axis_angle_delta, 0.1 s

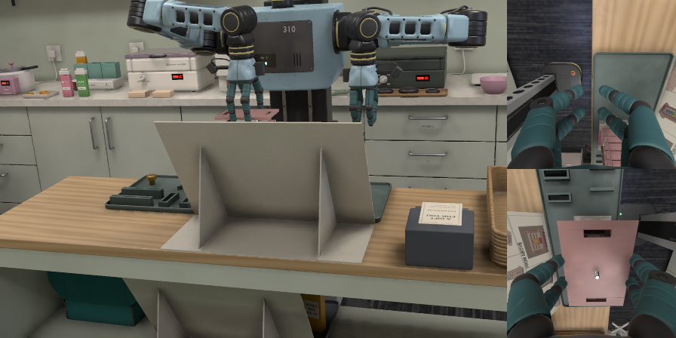R 427 -2 211, 0 0 -100, -100 0 0, 85, tips 18 -43 130, 19 58 131, -19 58 131, -19 -43 131. L 334 270 176, 0 0 -100, 100 0 0, 19, tips 19 18 131, 19 -18 131, -19 -17 131, -19 17 131. Base. Camera 1896 513 555, -90 -31 -30, -30 95 -7

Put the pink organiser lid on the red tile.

right position: 0.2 0.0 -0.4; gripper: 7.0; thumb: 0.0 3.5 -0.8; index: 0.0 -5.9 -0.8; middle: 0.0 -5.8 -0.7; ring: 0.0 5.2 -1.8
left position: 0.0 0.0 0.0; rotation: 0.99 -0.10 0.01 0.1; gripper: 2.0; thumb: 0.0 0.0 0.0; index: 0.0 0.0 0.0; middle: 0.0 0.0 0.0; ring: 0.0 0.0 0.0
base: 0.0 0.0 0.0
